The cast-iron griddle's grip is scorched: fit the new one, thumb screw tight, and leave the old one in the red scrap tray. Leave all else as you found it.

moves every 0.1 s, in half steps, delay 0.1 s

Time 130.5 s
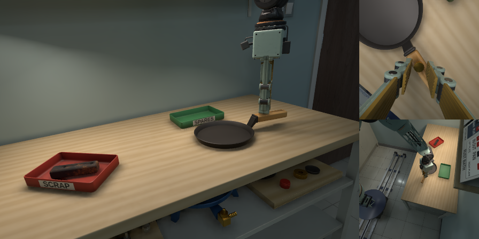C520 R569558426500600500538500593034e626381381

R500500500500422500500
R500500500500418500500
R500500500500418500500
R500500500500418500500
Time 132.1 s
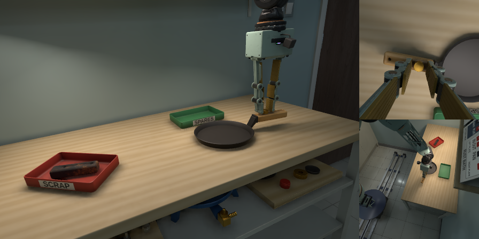C520 R569558426500600500411500454033e626381381

R502500501500418500500
R502500501500420500500
R500500500500420500500
R498500499500420500500
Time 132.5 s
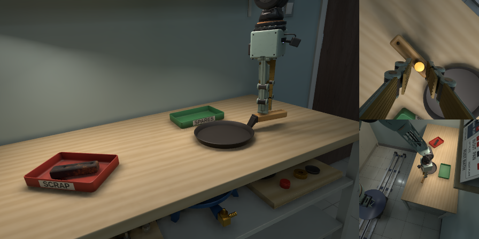C520 R570558426500600500454500411033e626380381

R500500500500418500500
R500500500500418500500
R500500500500418500500
R500500500500420500500
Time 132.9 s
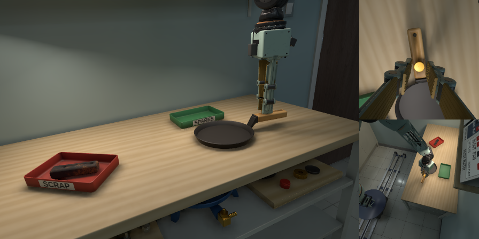C520 R569558426500600500514500401033e626381381

R500500500500418500500
R500500500500418500500
R500500500500418500500
R500500500500420500500
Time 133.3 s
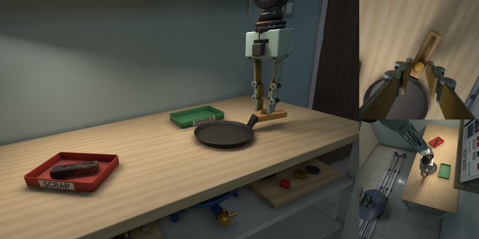C520 R570558426500600500569500427033e626381381

R500500500500420500500
R500500500500418500500
R500500500500418500500
R500500500500418500500
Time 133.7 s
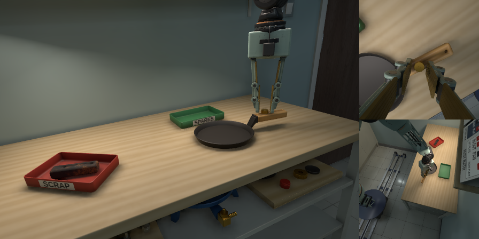C520 R570558426500600500598500480033e626381381

R500500500500418500500
R500500500500420500500
R500500500500420500500
R500500500499420502500
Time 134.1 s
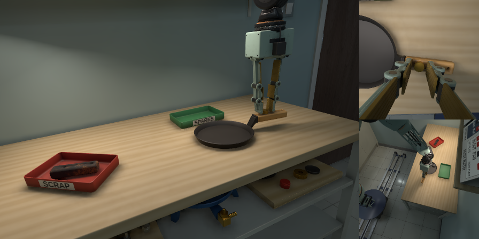C520 R569558426500600500592500539033e626381380

R500500500499446502500
R502500501500478500500
hold
hold
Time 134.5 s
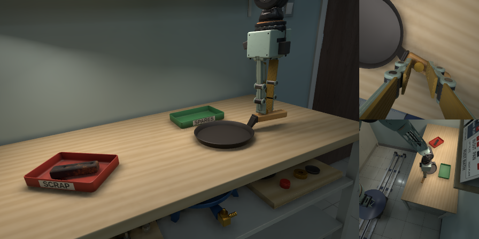C520 R570558426500600500579500561034e626381381

hold
hold
R500502500
R500504500
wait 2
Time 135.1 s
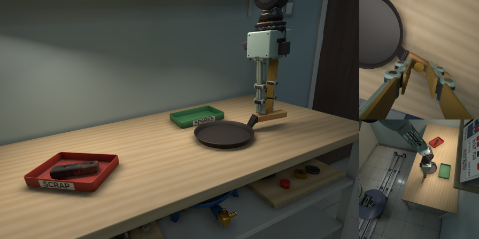C520 R570559426500600500580500561034e626381381

hold
R500500500500500500479
hold
hold
hold
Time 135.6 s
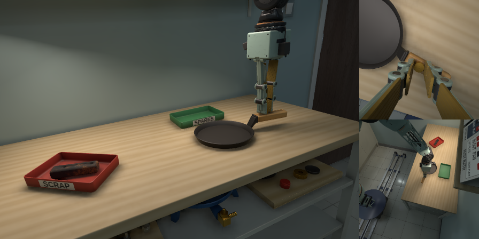C520 R570559426500600500580500561023e626381381

hold
hold
R500500500500512500500
R500500500500544500500
R500500500500572500500
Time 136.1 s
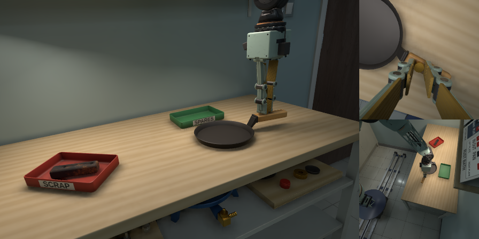C520 R570559426500600500584500554022e626381381

R500500500500580500500
R500500500500582500500
R500500500500582500500
R500500500500582500500
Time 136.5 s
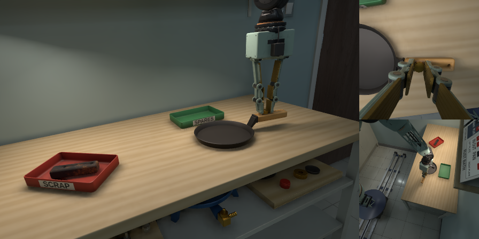C520 R570559426500600500600500497022e626381381

R500500500500582500500
R500500500500580500500
R500498500500580500500
R500498500500582500500
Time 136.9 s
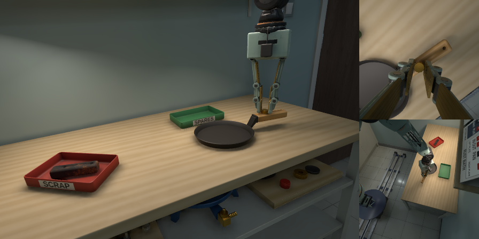C520 R570559426500600500580500441022e626381381

R500498500500582500500
R500498500500582500500
R500498500500582500500
R500498500500582500500
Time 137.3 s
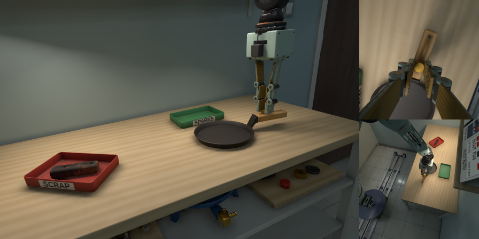C520 R570559426500600500531500405022e626381381

R500498500500582500500
R500498500500582500500
R500498500500580500500
R500498500500582500500
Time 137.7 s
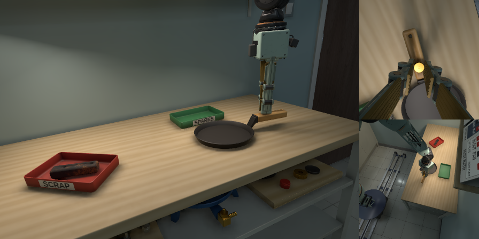C520 R570559426500600500471500404022e626381381

R500498500500582500500
R500498500500582500500
R500498500500582500500
R500498500500582500500
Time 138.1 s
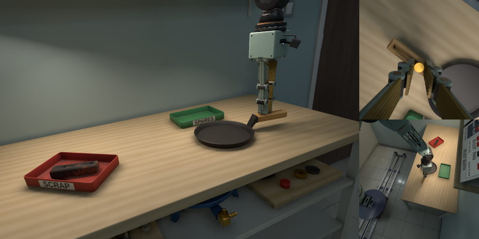C520 R570559426500600500421500439022e626381381

R500498500500580500500
R500498500500582500500
R500498500500582500500
R500498500500582500500
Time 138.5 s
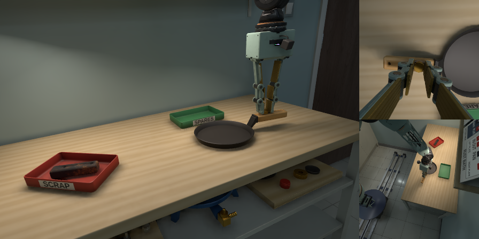C520 R570559426500600500400500496022e626381381

R500498500500582500500
R500498500500582500500
R500498500500582500500
R500498500500582500500
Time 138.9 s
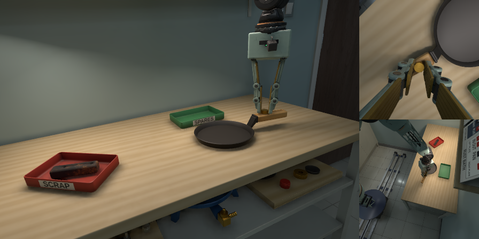C520 R570559426500600500416500554022e626381381

R500498500500580500500
R500498500500580500500
R500498500500582500500
R500498500500582500500
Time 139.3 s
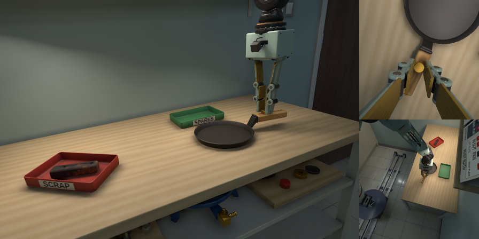C520 R570559426500600500462500592022e626381381

R500498500500582500500
R500498500500582500500
R500498500500582500500
R500498500500568500500
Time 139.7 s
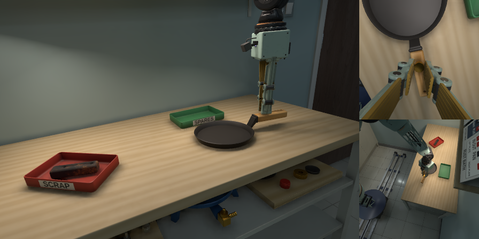C520 R570559426500600500522500597022e626381381

R500498500500538500500
hold
hold
hold
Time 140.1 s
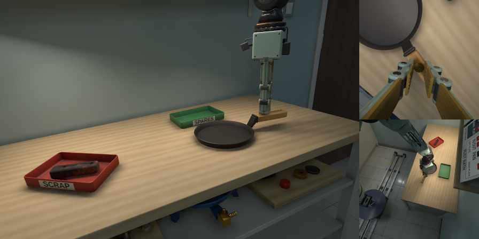C520 R570559426500600500545500589022e626381381

hold
hold
R500496500
hold
hold
R500496500500500500510
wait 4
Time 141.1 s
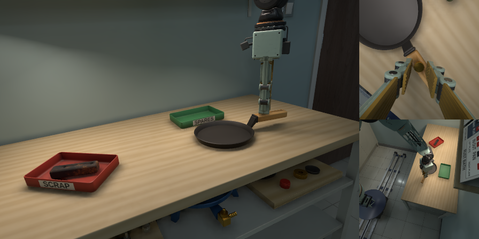C520 R569559426500600500545500589033e626381381

R501502498
R501504498500488500500
R500504500500456500500
R500502500500428500500
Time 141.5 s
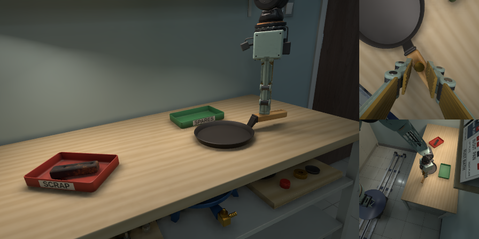C520 R570559426500600500532500595033e626381381

R500498500500418500500
R500498500500418500500
R500500500500418500500
R500500500500420500500
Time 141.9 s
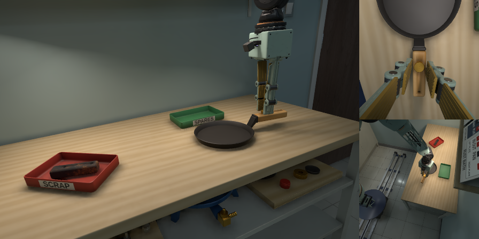C520 R570559426500600500471500596033e626381381

R500500500500420500500
R500500500500418500500
R500500500500418500500
R500500500500420500500
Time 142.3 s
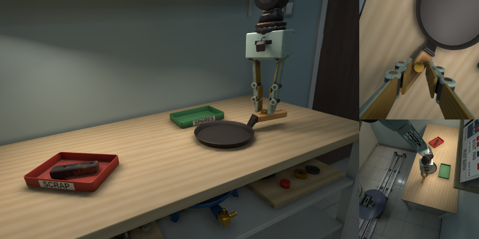C520 R570559426500600500421500562033e626381381

R500500500500420500500
R500500500500418500500
R500500500498418499500
R500500500500418500500
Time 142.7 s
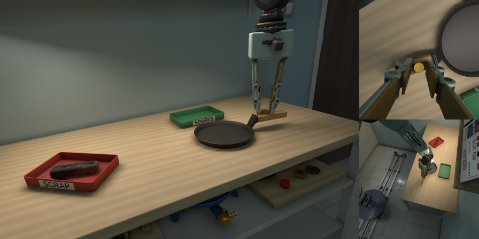C520 R570559426500600500400500505033e626381381

R500500500500418500500
R502500501500418500500
R499500502500420500500
R500500500500420500500
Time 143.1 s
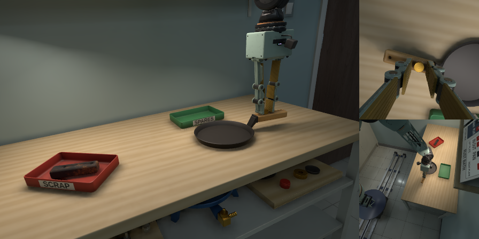C520 R570559426500600500415500447033e626381381

R500500500500418500500
R500500500500418500500
R500500500500418500500
R501500498500420500500
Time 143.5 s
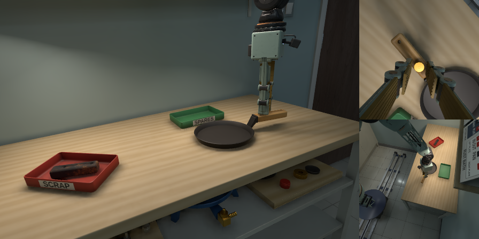C520 R570559426500600500461500408033e626381381

R500500500500420500500
R500500500500418500500
R500500500500418500500
R500500500500418500500
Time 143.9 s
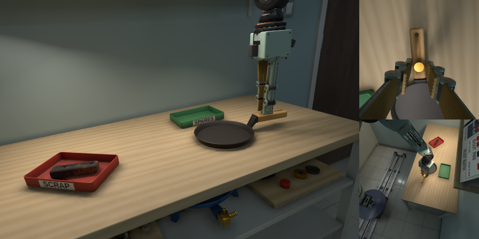C520 R570559426500600500522500402033e626381381

R500500500500420500500
R500500500500420500500
R500500500500418500500
R500500500500418500500
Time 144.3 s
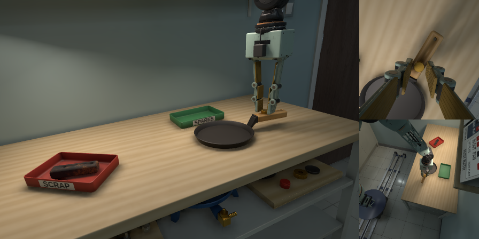C520 R570559426500600500574500432033e626381381

R500500500500418500500
R500500500500420500500
R500500500500418500500
R500500500500418500500
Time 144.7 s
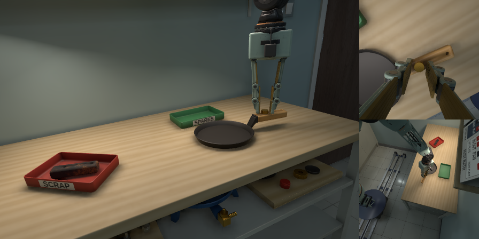C520 R570559426500600500599500487033e626381381

R500500500500418500500
R500500500500418500500
R500498500500418500500
R500500500500432500500
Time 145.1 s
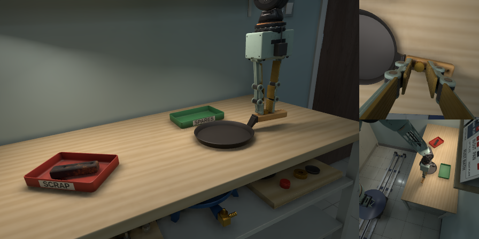C520 R570559426500600500588500547033e626381381

R500502500500464500500
R500500500499490502500
hold
hold
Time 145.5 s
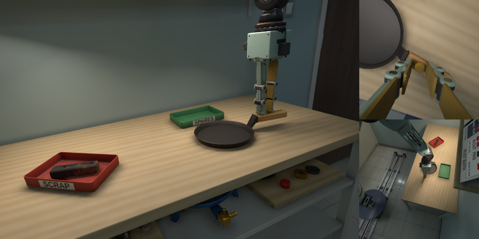C520 R570559426500600500579500561033e626381381

R500500500500500500480
hold
hold
hold
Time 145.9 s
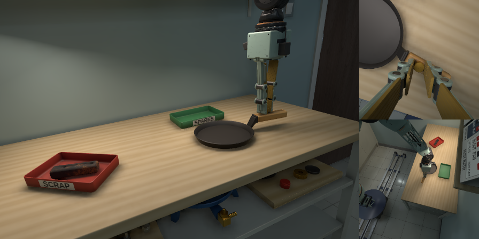C520 R570559426500600500579500561023e626381381

R500500500
hold
R500500500500514500500
R500500500500544500500
R500500500500570500500
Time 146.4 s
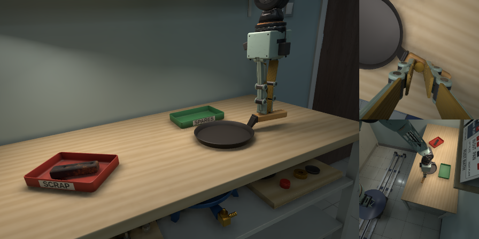C520 R570559426500600500584500554022e626381381

R500500500500580500500
R500500500500580500500
R500500500500580500500
R500500500500580500500
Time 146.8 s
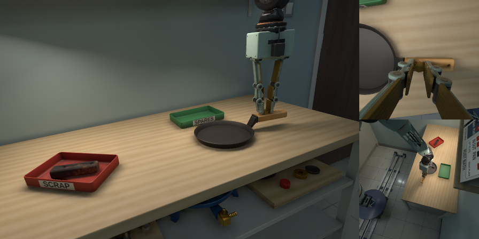C520 R570559426500600500600500498022e626381381

R500500500500580500500
R500500500500580500500
R500500500500582500500
R500500500500582500500
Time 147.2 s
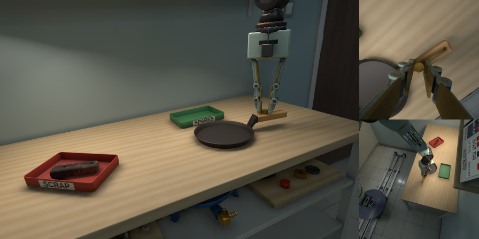C520 R570559426500600500581500442022e626381381

R500500500500580500500
R500500500500580500500
R500500500500580500500
R500500500500582500500
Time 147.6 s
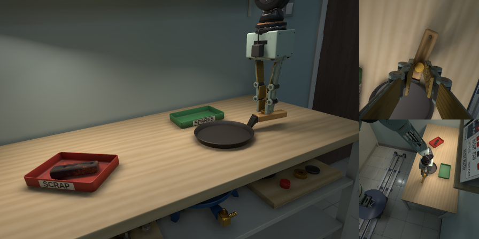C520 R570559426500600500533500406022e626381381

R500500500500580500500
R500500500500580500500
R500500500500580500500
R500500500500580500500
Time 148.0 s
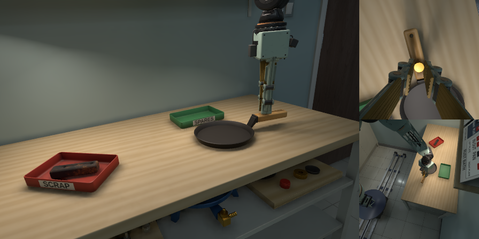C520 R570559426500600500474500404022e626381381

R500500500500582500500
R500500500500582500500
R500500500500580500500
R500500500500580500500
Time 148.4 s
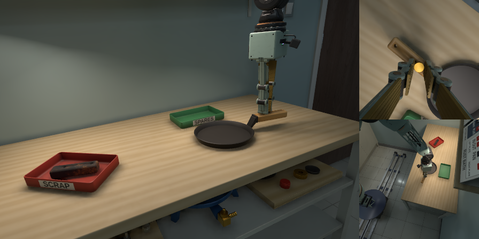C520 R570559426500600500423500436022e626381381

R500500500500580500500
R500500500500580500500
R500500500500580500500
R500500500500580500500
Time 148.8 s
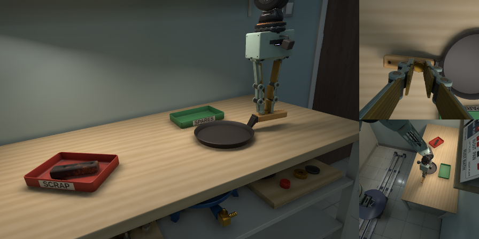C520 R570559426500600500400500491022e626381381

R500500500500582500500
R500500500500582500500
R500500500500580500500
R500498500500580500500
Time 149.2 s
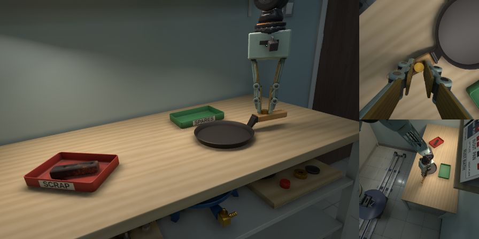C520 R570559426500600500413500550022e626381381

R500498500500580500500
R500498500500582500500
R500498500500582500500
R500498500500582500500
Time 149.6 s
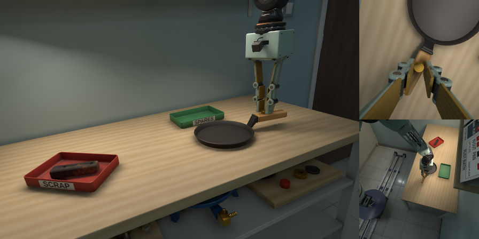C520 R570559426500600500456500590023e626381381

R500500500500582500500
R500500500500582500500
R500500500500582500500
R500500500500570500500
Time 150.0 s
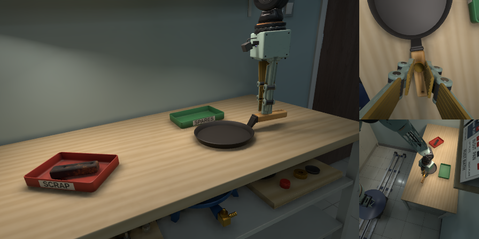C520 R569559426500600500515500599023e626381381

R503500500500540500500
hold
hold
R500500500501500498515
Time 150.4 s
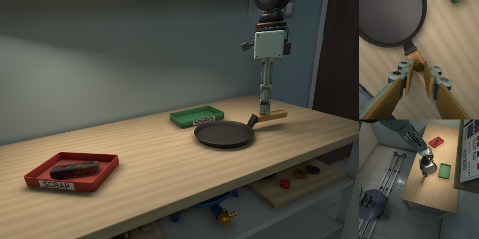C520 R570559426500600500538500592022e626381381

hold
hold
hold
R500498500500500500503
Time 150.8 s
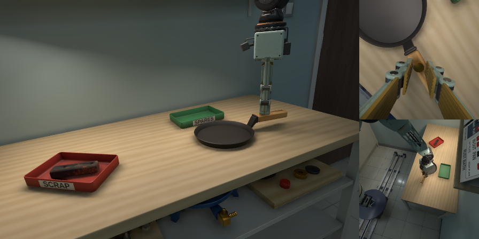C520 R570559426500600500538500592038e626381381

R500494500
R500486500500500500503
R501476498
R502468497500500500505
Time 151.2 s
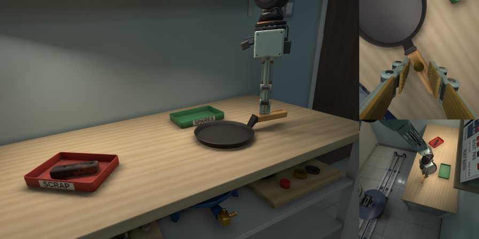C520 R570557426500600500538500592043e627379380

R509462492
R518456486500500500506
R530450475
R543450465498500499504
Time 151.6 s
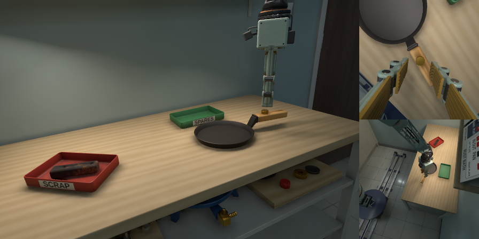C520 R573549424499600501539500592054e632370376

R544456463
R540462465
R530474475
R521482483
